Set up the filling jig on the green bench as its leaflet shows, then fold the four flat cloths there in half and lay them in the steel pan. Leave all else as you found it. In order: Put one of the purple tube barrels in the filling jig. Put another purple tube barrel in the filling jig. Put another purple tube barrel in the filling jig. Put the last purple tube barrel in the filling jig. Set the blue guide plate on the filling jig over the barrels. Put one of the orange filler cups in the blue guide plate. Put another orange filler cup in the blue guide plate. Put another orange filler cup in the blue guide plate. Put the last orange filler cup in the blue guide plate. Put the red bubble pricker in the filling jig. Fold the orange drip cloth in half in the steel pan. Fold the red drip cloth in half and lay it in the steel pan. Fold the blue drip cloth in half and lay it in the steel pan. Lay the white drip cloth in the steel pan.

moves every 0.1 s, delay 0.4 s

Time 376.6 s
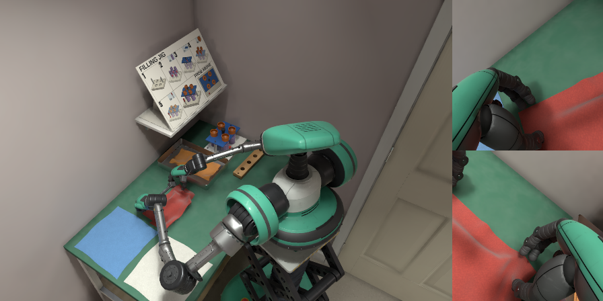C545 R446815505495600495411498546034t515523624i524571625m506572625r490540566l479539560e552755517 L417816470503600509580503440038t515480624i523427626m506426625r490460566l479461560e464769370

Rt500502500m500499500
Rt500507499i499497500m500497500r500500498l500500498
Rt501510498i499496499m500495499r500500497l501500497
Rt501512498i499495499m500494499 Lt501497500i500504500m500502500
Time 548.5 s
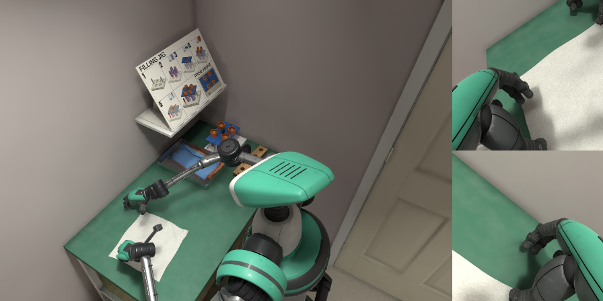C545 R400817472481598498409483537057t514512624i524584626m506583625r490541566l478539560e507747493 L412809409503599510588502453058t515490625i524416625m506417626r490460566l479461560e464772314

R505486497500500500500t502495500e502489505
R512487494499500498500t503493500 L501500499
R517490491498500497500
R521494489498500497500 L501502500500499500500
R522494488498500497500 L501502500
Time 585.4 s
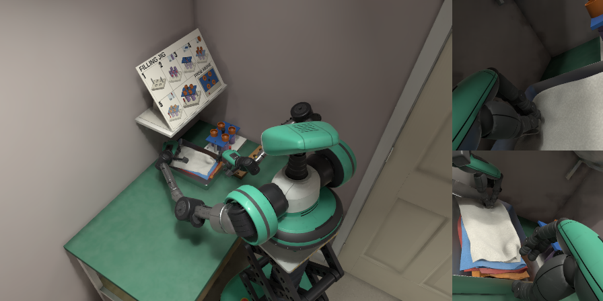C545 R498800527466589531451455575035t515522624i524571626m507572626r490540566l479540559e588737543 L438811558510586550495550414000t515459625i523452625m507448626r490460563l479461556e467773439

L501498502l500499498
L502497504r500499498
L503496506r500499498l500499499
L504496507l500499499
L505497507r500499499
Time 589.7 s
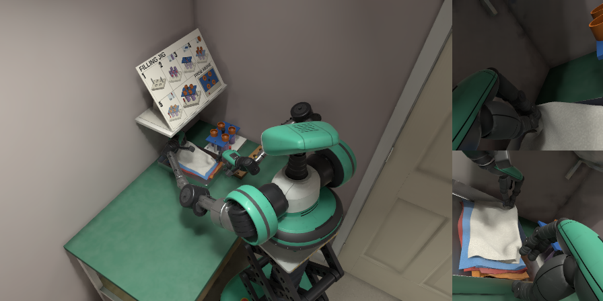C545 R498800527466589531451455575035t515522624i524571626m507572626r490540566l479540559e588737542 L445806569510588547495548412000t515459625i523453625m507448627r490457556l478458551e471767450

L501502502
L500501501
hold
hold
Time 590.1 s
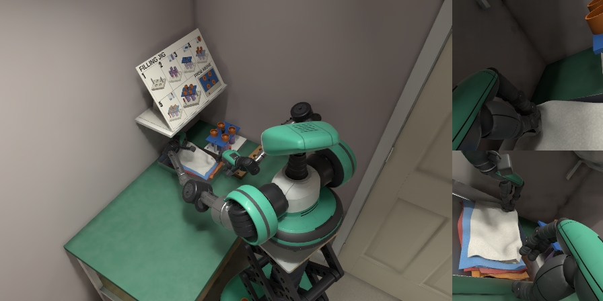C545 R498800527466589531451455575035t515522624i524571626m507572626r490540566l479540559e588737542 L446808571510589545495546411000t515459625i523453625m507448627r490457556l478458551e474764454

hold
hold
hold
hold
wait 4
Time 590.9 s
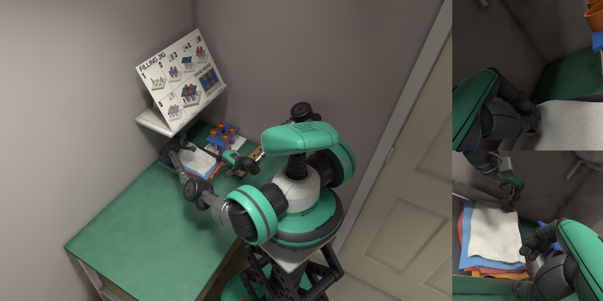C545 R498800527466589531451455575035t515522624i524571626m507572626r490540566l479540559e588737542 L446809571509589545494545411000t515459625i523453625m507448627r490457556l478458551e475764455

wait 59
L500501500
L500502499
L500503499
L500505499
L500504498
L498504497
L497503496
L498501495
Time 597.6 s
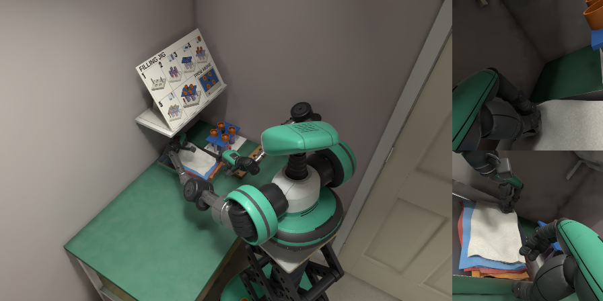C545 R498800527466589531451455575035t515522624i524571626m507572626r490540566l479540559e588737543 L446810571509589545494545411000t515459625i523453625m507448627r490457556l478458551e475764455

L498501494
L498501494
L498501495
hold
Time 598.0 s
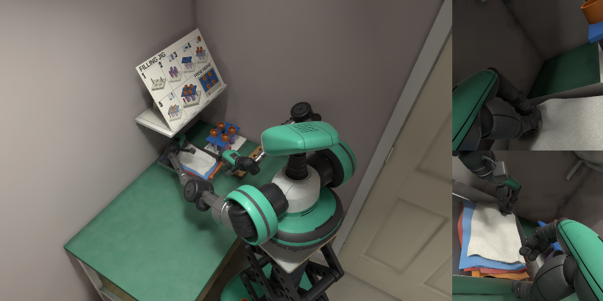C545 R498800527466589531451455575035t515522624i524571626m507572626r490540566l479540559e588737543 L445812570509589545494545411000t515459625i523453625m507448627r490457556l478458551e475765455

hold
L500499499
hold
hold
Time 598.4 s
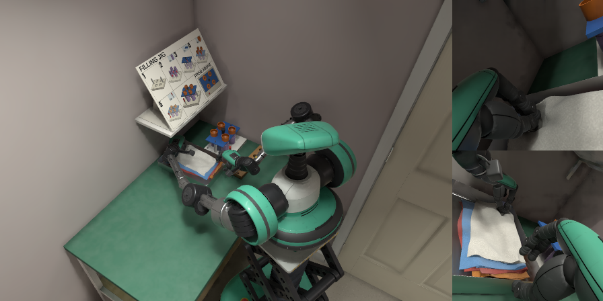C545 R498800527466589531451455575035t515522624i524571626m507572626r490540566l479540559e588737543 L444812568509589545494545411000t515459625i523453625m507448627r490457556l478458551e473767451

hold
Lt502486495i499503499m498506496r500500501l500500501
Lt501500498i502492501m499495498r500500503l500500503
L500498500t501511499i501480501m499483500r500501506l501502506
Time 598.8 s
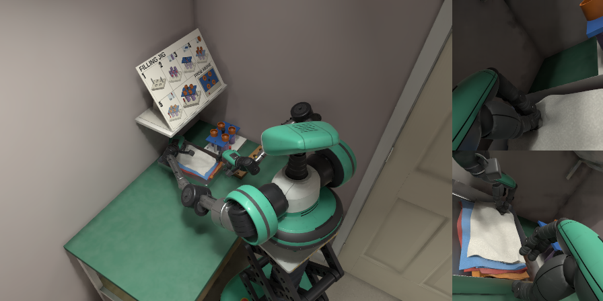C545 R498800527466589531451455575035t515522624i524571626m507572626r490540566l479540559e588737543 L444812567509589545494545411000t515459625i523453625m507448627r490457556l478458551e473767451

Lt501518500i501478501m500483500r500502505l501502507
L500497500t500519500m500485500r500501504
L500497500t500511500i499491499m500494499l501501503
L500496500t500505499r500500502l500500501
L500496500t500502500r500500502
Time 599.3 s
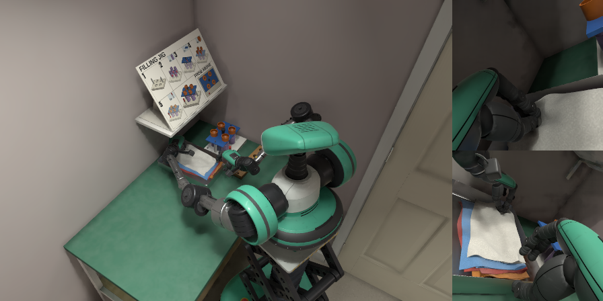C545 R498800527466589531451455575035t515522624i524571626m507572626r490540566l479540559e588737543 L444812567509589545494545411001t515460624i524446627m506442625r490458559l478459554e473767451

L500496500i500499500
L500496500501500499500r500500502
L500495500r500501501
L500495499
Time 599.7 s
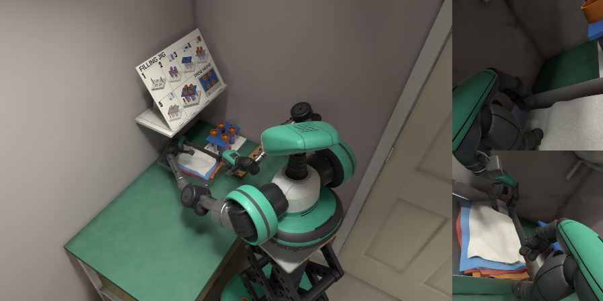C545 R498800527466589531451455575035t515522624i524571626m507572626r490540566l479540559e588737543 L444811567509589545494545411033t515477624i524429626m506428625r490459563l479461559e472767451

L500494499r500501501
L500494499
L500493500501500500500
L500492500
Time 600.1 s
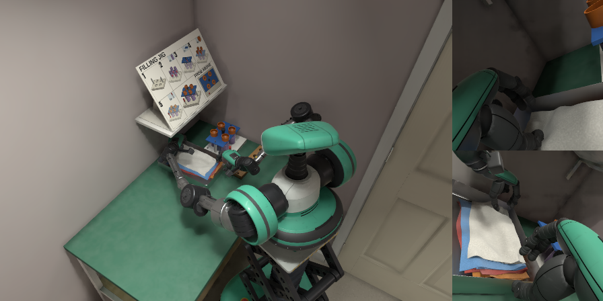C545 R498800527466589531451455575035t515522624i524571626m507572626r490540566l479540559e588737543 L444809568510588546495546411035t515479624i524429626m506428625r490459565l478461559e472767450

L500492500501500500500
L500491500e495497497
L499493500501500500500
L499494500
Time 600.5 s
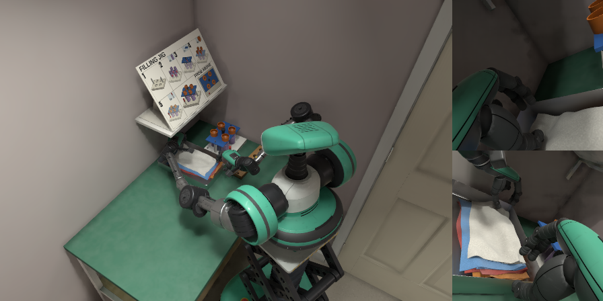C545 R498800527466589531451455575035t515522624i524571626m507572626r490540566l479540559e588737543 L444806567510588546495547412035t515479624i524429626m506428625r490460566l478461559e471767449

L500496500
hold
hold
L499499497
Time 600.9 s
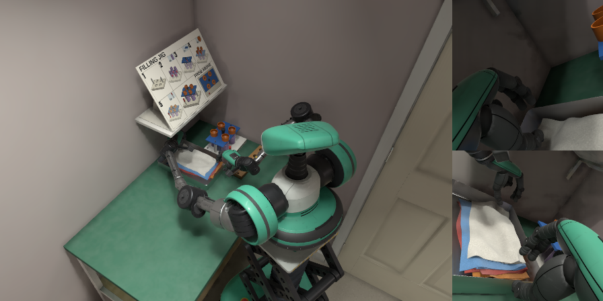C545 R498800527466589531451455575035t515522624i524571626m507572626r490540566l479540559e588737543 L444803567510588547495548412035t515479624i524429626m506428625r490460566l478461559e469767448

L497498493501500500500
L494498487
L492497483501500500500
L489496478502500500500
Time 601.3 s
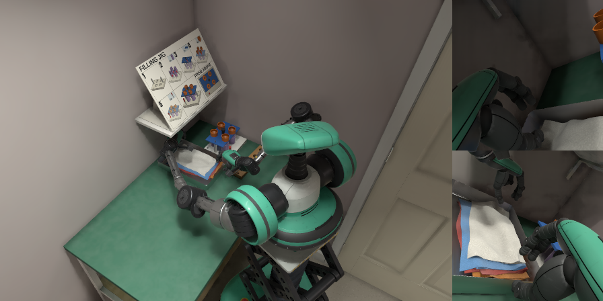C545 R498800527466589531451455575035t515522624i524571626m507572626r490540566l479540559e588737543 L444802568510588547495548412035t515479624i524429626m506428625r490460566l478461559e469766448

L487496474502500499500
L486496470
L485496467
L484496465499499500500e486502466
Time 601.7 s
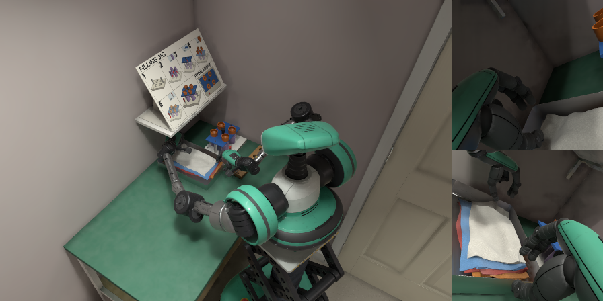C545 R498800527466589531451455575035t515522624i524571626m507572626r490540566l479540559e588737543 L441801563509587548495549413035t515479624i524429626m506428625r490460566l478461559e466769442

L485497465e486499466
L485498465498499500500e489499467
L485498465498498500500
L487497465499498499500
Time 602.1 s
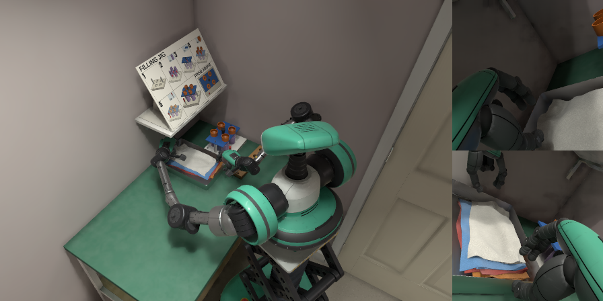C545 R498800527466589531451455575035t515522624i524571626m507572626r490540566l479540559e588737543 L436799550509586550495551414035t515479624i524429626m506428625r490460566l478461559e461773429

L490496464499498499500
L494495463499497500500
L497495462499496501500
L498495462499496501500
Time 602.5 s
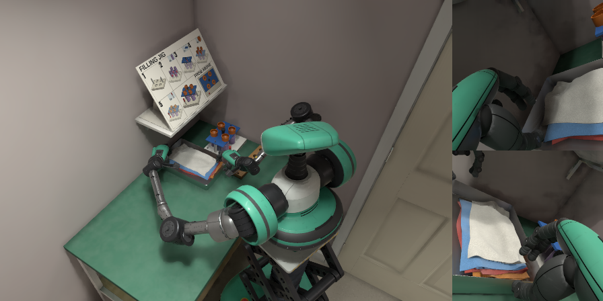C545 R498800527466589531451455575035t515522624i524571626m507572626r490540566l479540559e588737543 L429798534507587548497549413035t515479624i524429626m506428625r490460566l478461559e456773414

L499495462498496500500
L502494463498495500500
L505493464499494500500e499469458
L508493464499493500500
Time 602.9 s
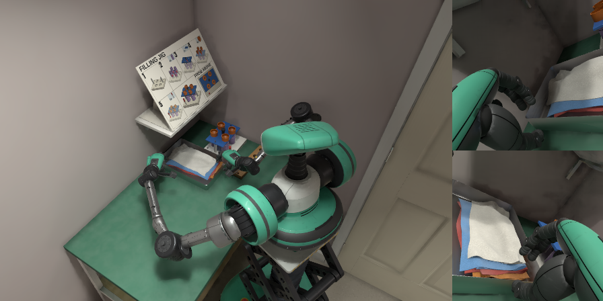C545 R498800527466589531451455575035t515522624i524571626m507572626r490540566l479540559e588737543 L426796518505588548502548412035t515479624i524429626m506428625r490460566l478461559e454771397

L509493464498493500500
L510494467498493500500
L509494471498494500500
L508495477498495500500
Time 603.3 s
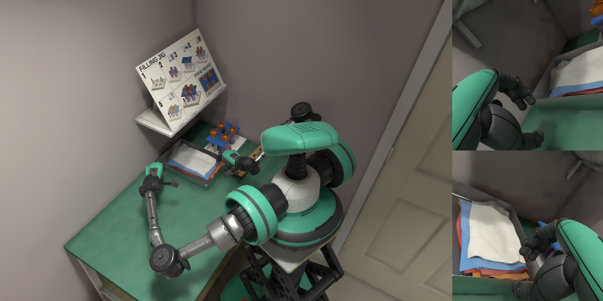C545 R498800527466589531451455575035t515522624i524571626m507572626r490540566l479540559e588737543 L427794501500589546508546412035t515479624i524429626m506428625r490460566l478461559e454761378

L507496482499496500500
L506498486
L504498490500498499500
hold
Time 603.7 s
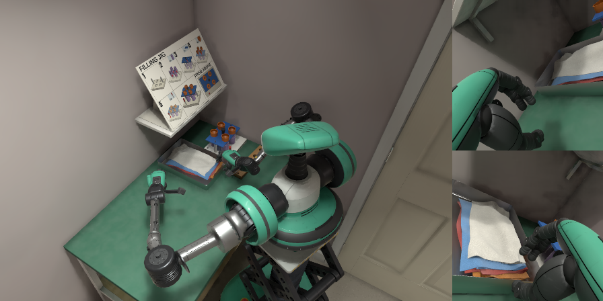C545 R498800527466589531451455575035t515522624i524571626m507572626r490540566l479540559e588737543 L432791487495589544517545412035t515479624i524429626m506428625r490460566l478461559e455738365

hold
L501500499
hold
hold
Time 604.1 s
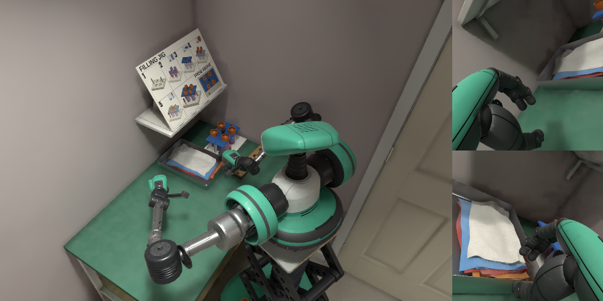C545 R498800527466589531451455575035t515522624i524571626m507572626r490540566l479540559e588737543 L434790481493590543521544413035t515479624i524429626m506428625r490460566l478461559e458727362

R500498498t500498500i500503500m500502500 Lt500502500i500497500m500497500
R500496497500499500500t500493500i500508500m500508500 L500499499t500508500i500491500m500491500
R499493497t500487500i500513500m500513500 L500498498t500513500i500486500m500486500
R499491496500499499500t500483500i500516500m500516500 L500497497t500517500i500483500m500484500
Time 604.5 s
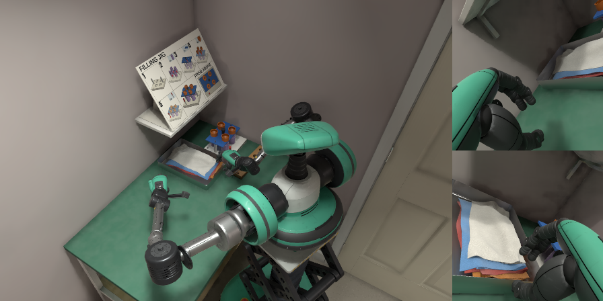C545 R498800527466589531451455575035t515522624i524571626m507572626r490540566l479540559e588737543 L434790480493590543521544413035t515479624i524429626m506428625r490460566l478461559e458727361

R499488493500498499500t500482500i500517500m500517500e498491500 L500497497t500518500i500483500m500483500
R498486492500498499500t501485500i500517499m500518499e497490499 L500496496t500518499i500483499m500483500
R498487491500498499500t501484498i499514499m500517499e497492499 L499496495t500515499m500484500
R497487489500497499500i499508499 L499496495t500510499m500490500
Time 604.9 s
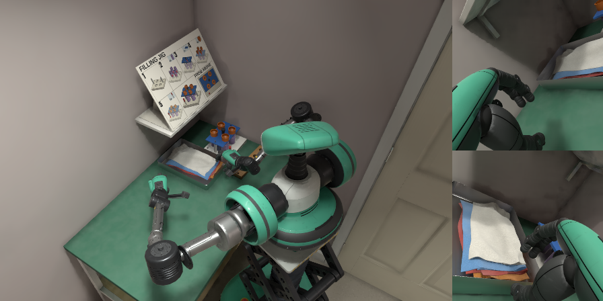C545 R497799526466589531450455574048t515515625i524579626m507579626r490540566l479540559e588736543 L434789480493590543521544413050t515485624i524420626m506420625r490460566l478461559e458726361

R497489487500497499500i500504499 L500496496i500496500
R496490486500497499500i500502499 L500495497
R495492485500497499500 L501497497500499500500i500497500
R495493484500497499500 L501497497
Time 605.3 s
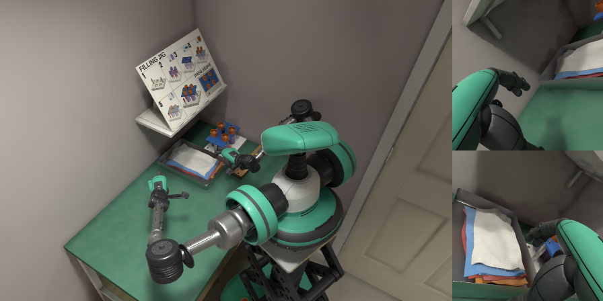C545 R497793523466589530448456573091t515495624i524601625m507601625r490540566l479540559e587732542 L434788478493590543521544413093t515507624i524399625m506398625r490460566l478461559e459723361

R495494483500497499500i500501500 L500496497
R495494483500497500500e488495496 L500496497
R496494483500497500500 L500497497499499500500
R496494484500497499500 L500497497
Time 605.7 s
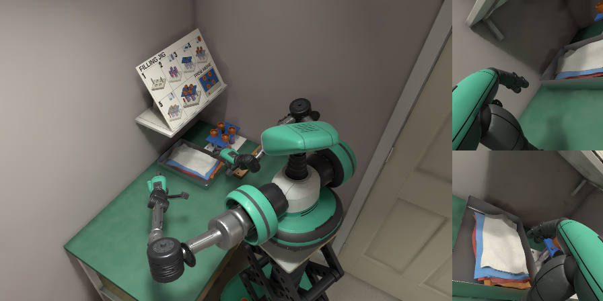C545 R495789517467590528444457570096t515488623i524605624m507606625r490540566l479540559e584731541 L434786476493590543522544413096t515512623i524395624m506394625r490460566l478461559e460720360

R495494484500497499500 L501496497500499500500
R495494484500497499500 L501496497
R496494484500497499500 L500496497
R496494485500497500500 L500497497
